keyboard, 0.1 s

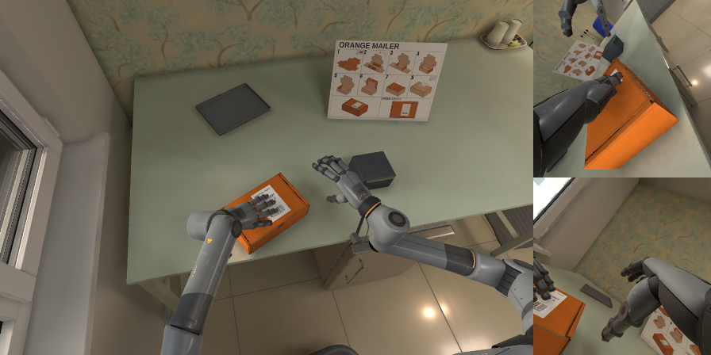R 184 757 484, -49 64 59, -35 -77 54, 96, tips 17 -13 122, 29 106 123, 6 107 125, -18 107 121. L -46 889 406, 0 97 22, -83 12 -54, 28, tips 58 -103 74, 33 -142 96, 6 -153 101, -22 -144 97. Base. Camera 1938, 1 84 55, 100 -2 0

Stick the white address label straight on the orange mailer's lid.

L> x15
